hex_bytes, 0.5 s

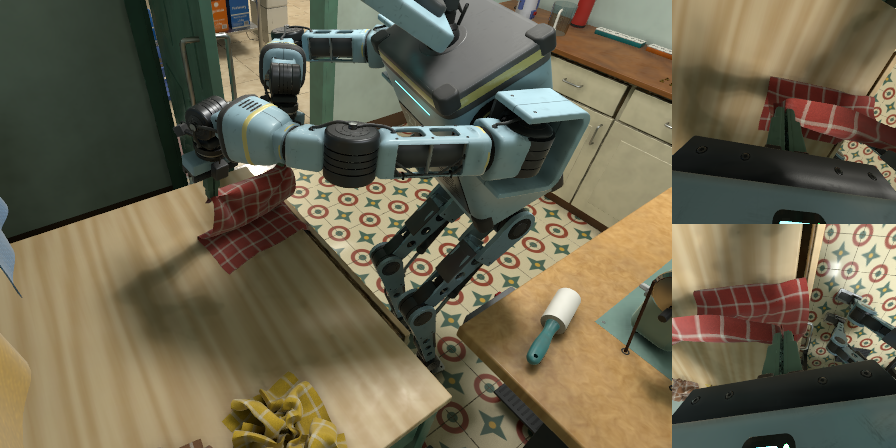R -112 653 949, -5 98 -18, 60 17 78, 2. L -263 649 806, -15 98 10, 72 3 70, 2. Base. Camera 974, 3 68 74, 100 -4 0

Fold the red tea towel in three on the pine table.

6B280196D7CD7887F3FFF66980390F7C17037F9FFF800800800
